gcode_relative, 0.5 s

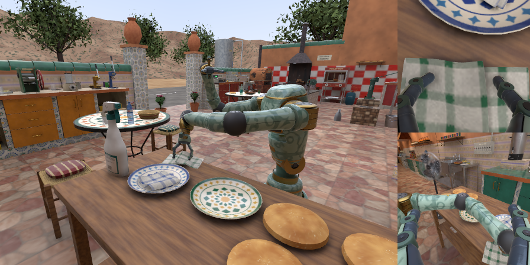R 367 -93 1171, -8 99 -7, 100 8 2, 83, tips 0 -50 96, 0 49 97. L 515 100 830, 17 47 -86, 93 -36 -1, 57, tips 0 34 97, 0 -34 97. Camera 509 889 1167, -8 -96 -28, -100 8 0

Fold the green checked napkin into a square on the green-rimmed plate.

T2 G91 G1 X-1.4 Y0.0 Z-17.1 A0.0 B0.0 C0.0 S57.7
